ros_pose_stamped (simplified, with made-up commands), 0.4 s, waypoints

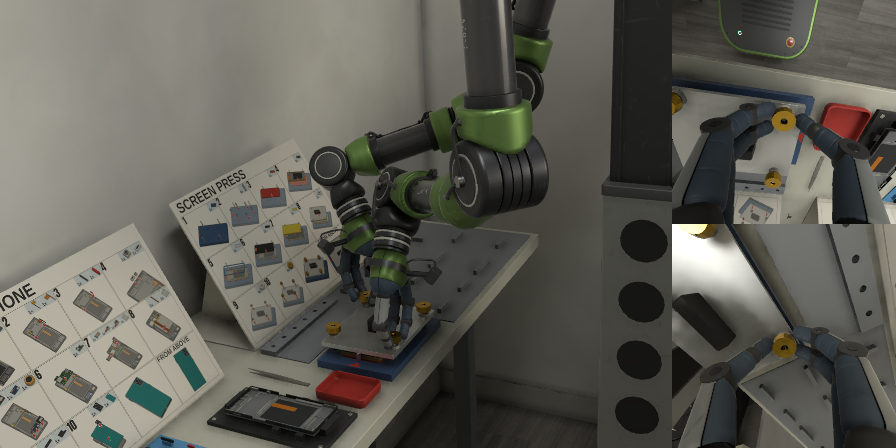R 392 -4 866, 0 0 -100, 91 -42 0, 21, tips 0 -20 146, 12 18 147, -12 18 147. L 278 118 866, 1 0 -100, -7 100 0, 21, tips 0 21 146, 12 -18 147, -12 -18 146. Base. Camera -354 1346 1599, 47 -80 -36, -87 -48 -8
right_pose: {position: {x: 0.3925, y: -0.0036, z: 0.8659}, orientation: {x: -0.844, y: -0.537, z: -0.001, w: 0.002}}
right_gripper: {position: 0.0213}
right_thumb: {thumb_x: 0.0000, thumb_y: -0.0199, thumb_z: 0.1461}
right_index: {index_x: 0.0115, index_y: 0.0185, index_z: 0.1469}
right_middle: {middle_x: -0.0115, middle_y: 0.0184, middle_z: 0.1471}
left_pose: {position: {x: 0.2784, y: 0.1182, z: 0.8663}, orientation: {x: -0.033, y: 0.999, z: 0.002, w: 0.005}}
left_gripper: {position: 0.0215}
left_thumb: {thumb_x: 0.0000, thumb_y: 0.0205, thumb_z: 0.1456}
left_index: {index_x: 0.0115, index_y: -0.0178, index_z: 0.1466}
left_middle: {middle_x: -0.0115, middle_y: -0.0183, middle_z: 0.1460}
base: {forward: 0.0000, left: 0.0000, turn_left: 0.000}

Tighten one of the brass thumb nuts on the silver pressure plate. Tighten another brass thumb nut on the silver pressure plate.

right_pose: {position: {x: 0.3922, y: -0.0047, z: 0.8660}, orientation: {x: -0.993, y: -0.115, z: 0.002, w: -0.001}}
right_gripper: {position: 0.0012}
right_thumb: {thumb_x: 0.0000, thumb_y: -0.0003, thumb_z: 0.1376}
right_index: {index_x: 0.0115, index_y: 0.0046, index_z: 0.1417}
right_middle: {middle_x: -0.0115, middle_y: 0.0046, middle_z: 0.1413}
left_pose: {position: {x: 0.2770, y: 0.1172, z: 0.8658}, orientation: {x: 0.403, y: 0.915, z: 0.000, w: 0.001}}
left_gripper: {position: 0.0054}
left_thumb: {thumb_x: 0.0000, thumb_y: 0.0088, thumb_z: 0.1417}
left_index: {index_x: 0.0115, index_y: -0.0082, index_z: 0.1438}
left_middle: {middle_x: -0.0115, middle_y: -0.0103, middle_z: 0.1439}
base: {forward: 0.0007, left: -0.0003, turn_left: -0.001}
